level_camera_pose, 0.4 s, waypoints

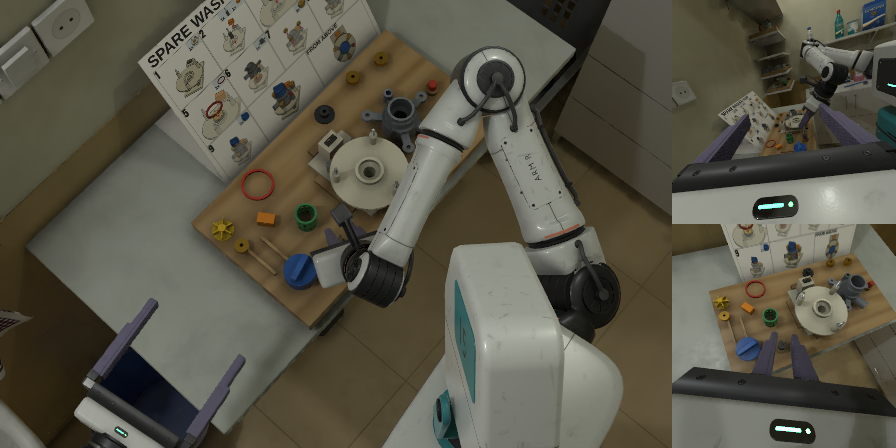R -23 1358 502, -19 81 55, 95 0 32, 25. L -215 1165 287, 52 7 85, 84 9 -53, 128. Camera 1493, -2 93 36, 100 2 0
R494840375481581555595500532025 L446791322552507585584509447128

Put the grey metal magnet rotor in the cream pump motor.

R494848378481581555595500532025
